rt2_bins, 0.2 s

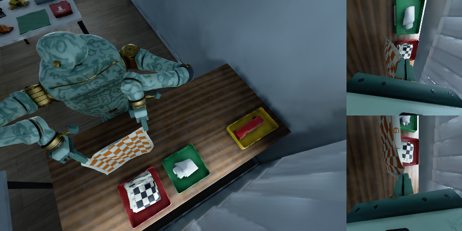R 483 -151 351, 49 21 -85, 84 16 52, 2. L 482 129 350, 49 -14 -86, 84 -16 51, 2. Base. Camera 757 117 1005, -37 21 -91, 50 87 0

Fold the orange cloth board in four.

0 128 128 128 128 128 128 247 128 128 128 128 128 128 248 128 128 128
